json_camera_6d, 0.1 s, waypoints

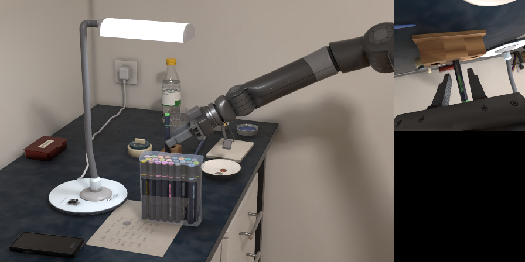R -73 24 1742, -87 49 10, 8 35 -93, 34. Camera 710, 1 -94 -35
{"arm": {"position": [-0.073, 0.024, 1.742], "rotation": [0.488, 0.803, 0.342, 0.084, 0.346, -0.934], "gripper": 0.034}}

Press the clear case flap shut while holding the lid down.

{"arm": {"position": [-0.073, 0.025, 1.743], "rotation": [0.488, 0.802, 0.346, 0.088, 0.349, -0.933], "gripper": 0.034}}
